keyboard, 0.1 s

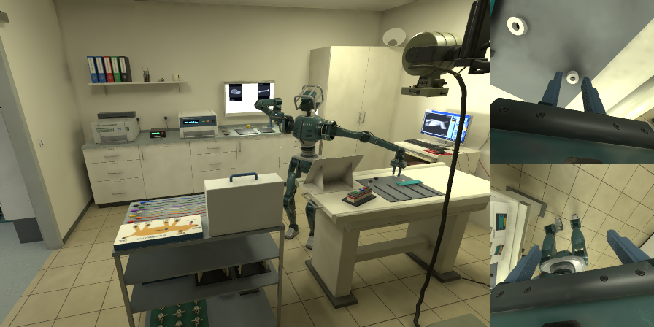R 267 447 2192, 0 100 0, -77 0 63, 110. L 1276 842 2027, 0 100 1, -60 -1 80, 33. Base. Camera 876, 0 34 94, 100 1 0

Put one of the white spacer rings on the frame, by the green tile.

L> f2 x21
